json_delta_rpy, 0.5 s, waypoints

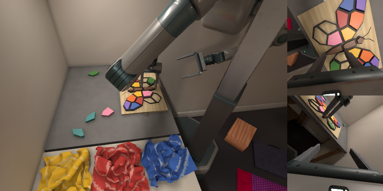R 233 -86 57, 74 54 -41, 65 -39 66, 128. L 307 197 30, 0 0 -100, 84 54 0, 78. Base. Camera -126 853 691, 42 -59 -69, -78 -62 5

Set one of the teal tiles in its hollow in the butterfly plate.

{"right": {"position": {"x": -0.1, "y": 0.3, "z": 0.0}, "rotation": {"roll": -0.1, "pitch": 0.0, "yaw": 0.0}}, "left": {"position": {"x": 42.0, "y": 174.7, "z": 12.3}, "rotation": {"roll": -0.1, "pitch": 0.1, "yaw": -14.7}, "grip": 0.42}, "base": {"forward": -0.1, "left": -0.1, "turn_left": 0.0}}
